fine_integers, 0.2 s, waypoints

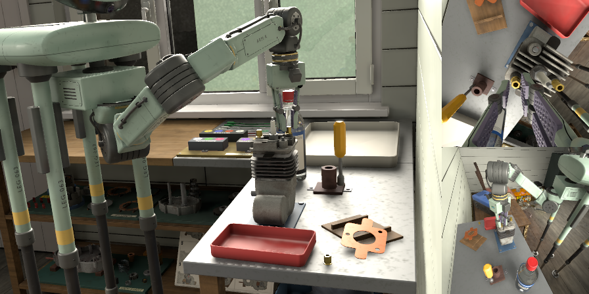R 557 260 237, 0 0 -100, -60 -80 0, 19. Base. Camera 1313 -813 536, -65 71 -26, 75 66 -8
55736,26024,23661,29745,-10010,-37,1933,0,0,0

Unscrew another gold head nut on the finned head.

55904,26131,23661,26297,-17143,-49,1937,-12,1,1
